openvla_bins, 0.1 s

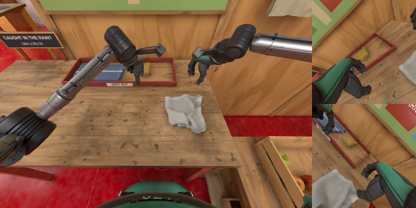R 169 -115 520, -1 61 79, -27 -76 59, 45, tips 15 17 124, 24 77 125, 7 77 125, -10 40 66, -21 39 60. L -73 -112 521, 0 63 78, -2 78 -63, 45, tips 15 -17 124, 24 -77 125, 6 -77 125, -10 -40 66, -21 -39 60. Base. Head 0 46. Camera 1318, 0 -62 -78

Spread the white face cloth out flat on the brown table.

128 128 128 128 128 128 119 128 128 128 128 128 128 128 128 128 128 128 128 128 128 128 128 128 128 128 128 128 118 128 128 128 128 128 128 128 128 128 128 128 128 128 128 128 128 124 128 128 128
